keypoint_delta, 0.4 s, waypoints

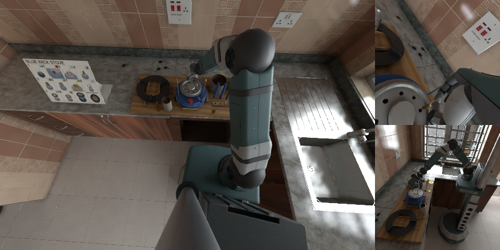R 44 654 622, 5 100 7, -30 -5 95, 0, tips 18 35 106, 19 54 108, 6 43 69. Base. Head 12 67. Camera 831, 0 92 39, 100 0 0

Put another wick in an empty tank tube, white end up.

R502508498499499502499499502t500502500i500498499m500500500 B500500500
